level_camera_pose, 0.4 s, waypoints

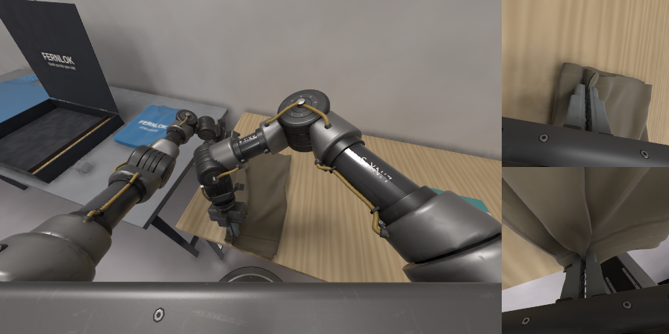R -54 582 175, 18 91 -38, 95 -26 -18, 4. L -42 583 577, 65 73 21, 75 -58 -31, 4. Base. Head 0 52. Camera 1417, 0 79 62, 100 0 0
R486646294518591462595474482004 L490646394565573521575442469004 B500500500 E500500

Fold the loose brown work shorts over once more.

R486646294518591462595473482000 L487646395564574521576442469006
